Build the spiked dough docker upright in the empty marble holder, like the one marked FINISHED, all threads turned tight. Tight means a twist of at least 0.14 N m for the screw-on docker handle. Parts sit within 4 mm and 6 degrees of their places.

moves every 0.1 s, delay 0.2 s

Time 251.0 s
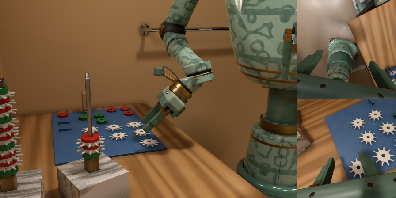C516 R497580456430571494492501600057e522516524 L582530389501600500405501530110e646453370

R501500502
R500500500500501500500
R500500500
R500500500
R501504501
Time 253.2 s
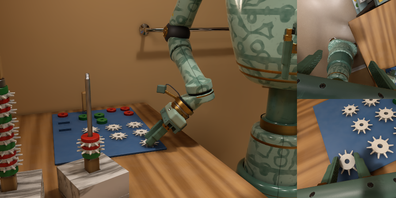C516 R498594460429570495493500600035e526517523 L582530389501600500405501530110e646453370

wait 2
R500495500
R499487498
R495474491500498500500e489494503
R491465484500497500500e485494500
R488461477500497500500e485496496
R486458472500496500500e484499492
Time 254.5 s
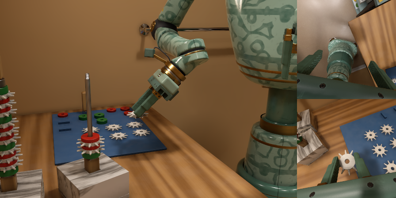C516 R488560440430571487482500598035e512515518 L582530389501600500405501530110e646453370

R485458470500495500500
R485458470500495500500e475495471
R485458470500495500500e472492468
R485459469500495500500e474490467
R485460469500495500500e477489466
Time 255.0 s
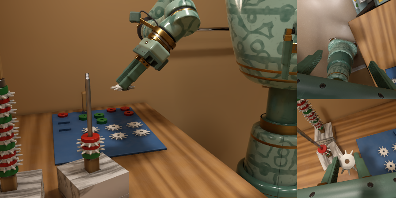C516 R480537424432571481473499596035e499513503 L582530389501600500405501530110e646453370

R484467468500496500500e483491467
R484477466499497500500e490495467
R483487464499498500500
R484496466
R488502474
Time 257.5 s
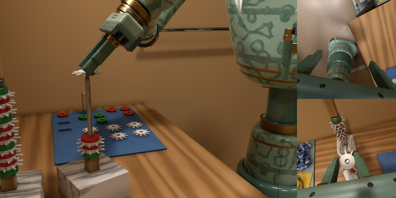C516 R466528396434571477467500594035e498514477 L582530389501600500405501530110e646453370

R501540500e518513508
R501543501e520513508
R501543501e519512507
R501540501e516510504
R501529501
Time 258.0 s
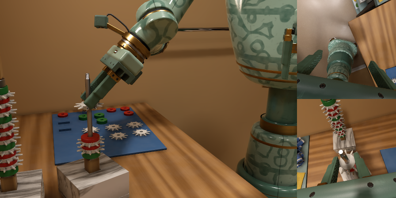C516 R466546396434571477467500594035e505520480 L582530389501600500405501530110e646453370

R501516500500500500522
R501507500
hold
hold
hold
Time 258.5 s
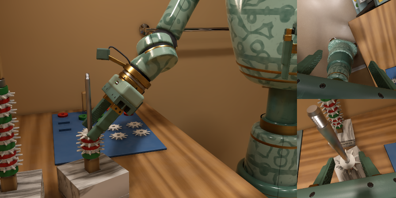C516 R467560396433571477467500594057e511523481 L582530389501600500405501530110e646453370

hold
hold
hold
R499499500
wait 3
R506497503
R513496506
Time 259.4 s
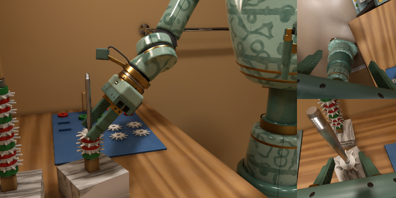C516 R466559396434571477467500594057e511523481 L582530389501600500405501530110e646453370

R519495512
R520495520500502500492
R511498532500505500500e501499525
R499502542500507500500e498496532
R490505549500509500500e499494537
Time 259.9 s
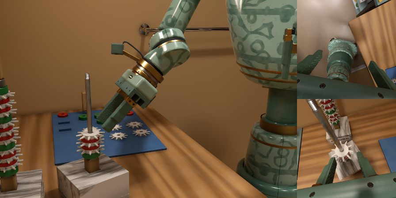C516 R474557406433571479470500595049e512524490 L582530389501600500405501530110e646453370

R485507553500510501500e500491539
R484507554501510501500
R484506553501510500500
R485507553500510500500
R485507554500511501500e506486535
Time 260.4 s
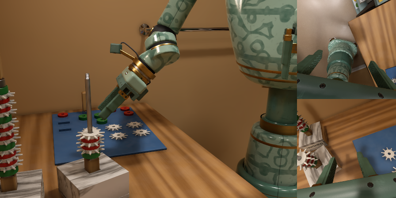C516 R468561433430571490486500599049e513518511 L582530389501600500405501530110e646453370

R485507553501511500500e506485532
R485507553501510500500e508485530
R487509553500511501500e512486528
R490511553500512501500
R493515553501513500500
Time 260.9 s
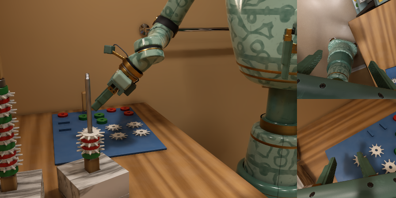C516 R460565462429571504506500600049e518510529 L582530389501600500405501530110e646453370

R496518552501515500500
R497520552501516500500e518497511
R498520552500515501500e515497509
R498519550500514501500
R498518547500514500500
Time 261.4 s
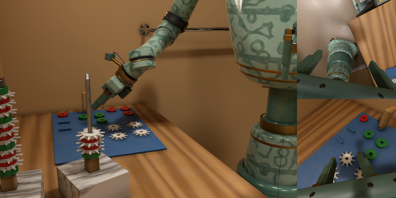C516 R457574488433571521530500595049e526508535 L582530389501600500405501530110e646453370

R499513535500511500500
R500508522501507500500
R500504510
hold
hold
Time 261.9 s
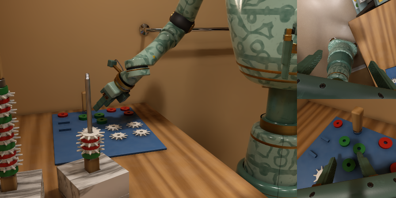C516 R456582508438570534548500588049e532508537 L582530389501600500405501530110e646453370

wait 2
R500504499
R500510498
R500516497e498507492
R500520497499500500500e498508490
R500518498
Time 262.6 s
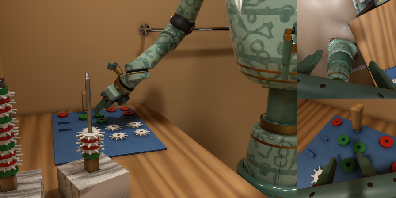C516 R456585507438570534548500588049e532509536 L582530389501600500405501530110e646453370

R501515500
R501511500
R500507500
R500503500
hold
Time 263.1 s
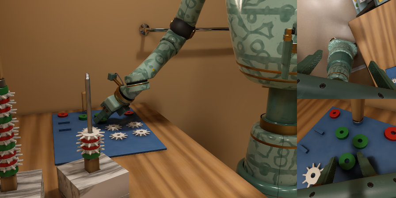C516 R456593506438571534548500588049e532513531 L582530389501600500405501530110e646453370

hold
R500499500500500500460
R500500500500500500460
R500500500500500500460
hold
hold
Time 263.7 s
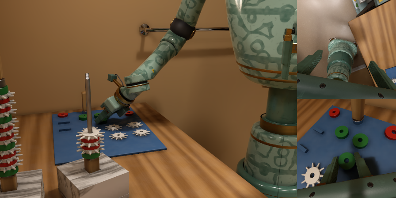C516 R456594506438571534548500588037e532514531 L582530389501600500405501530110e646453370

hold
R500494499
R500486496
R501477487500497500500
R502470477500494500500e493491509
R503467466500491500500e489492507
R503467458500489500500e487495502
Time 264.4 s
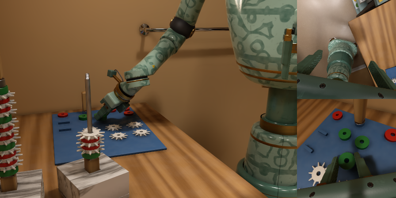C516 R456586502437571532545500589037e531511534 L582530389501600500405501530110e646453370

R503467455500488500500e485497498
R503467454500488500500e483498495
R504467454500488500500e481499492
R504468455500488500500e479499490
R504468455500488500500e476500487
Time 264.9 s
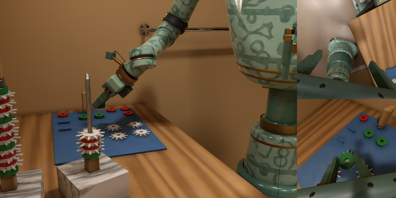C516 R458570481432571519528500596037e525509534 L582530389501600500405501530110e646453370

R504468454500488500500e475500484
R504468454500488500500e473500481
R504467454500488500500e472499478
R504468455499488500500e472498475
R505467454499487500500e471496472
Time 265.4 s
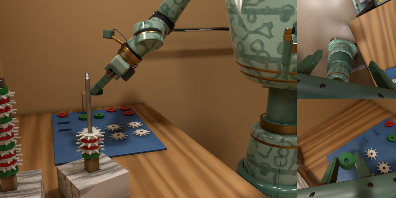C516 R461552456429571504505500600037e511509526 L582530389501600500405501530110e646453370

R505467454500487500500e471495469
R505467454500488499500e473494466
R505468454500488499500e476494464
R506469454499488500500e479494462
R506475454499490500500
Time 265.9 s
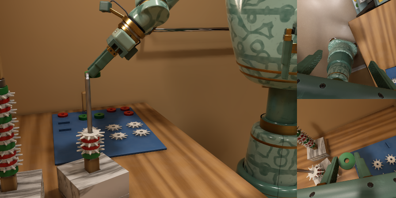C516 R463532429431571486480499598037e492506505 L582530389501600500405501530110e646453370

R506481455499493500500
R505490457499496499500
R505497460
R505503469500499500500
R504506481
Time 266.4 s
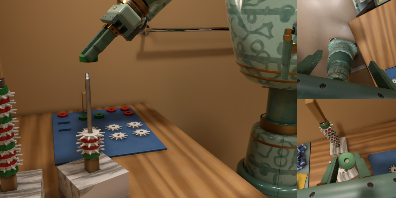C516 R466522405433571477467500595037e488506482 L582530389501600500405501530110e646453370

R502506491
R501505497
hold
hold
hold
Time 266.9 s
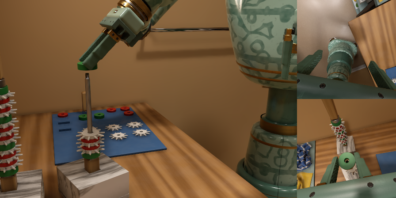C516 R467524397433571477467499594037e491509477 L582530389501600500405501530110e646453370

R500500500e498498501
R499501500
R499503499
R500505499
R500508500
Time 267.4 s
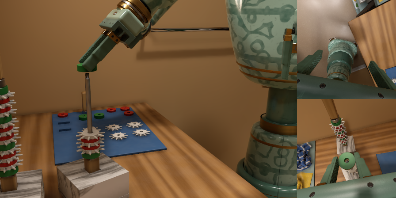C516 R466525397433571477467500594037e491508477 L582530389501600500405501530110e646453370

R500513500
R501522500
R501530501
R501538501e516514509
R500542501e517514508
